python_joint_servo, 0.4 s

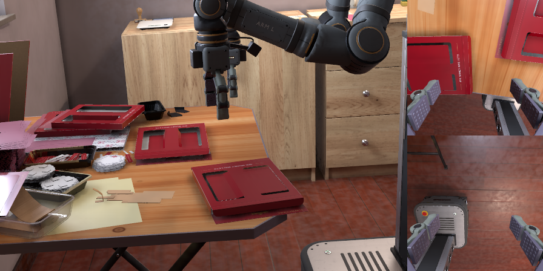R joints -1 12 104 12 -103 3, 416 -267 750, 0 0 -100, 0 -100 0, 106. L joints 18 32 97 32 -114 14, 483 372 875, 0 2 -100, 17 -98 -2, 106. Torso joints 704. Camera 512 1648 1247, 0 -95 -31, -100 2 -6
right.servo_j([-0.019, 0.208, 1.823, 0.212, -1.798, 0.053])
right.gripper.move(0.106)
left.servo_j([0.316, 0.551, 1.699, 0.555, -1.997, 0.238])
left.gripper.move(0.106)
torso.move(0.704)

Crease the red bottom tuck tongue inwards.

finish()
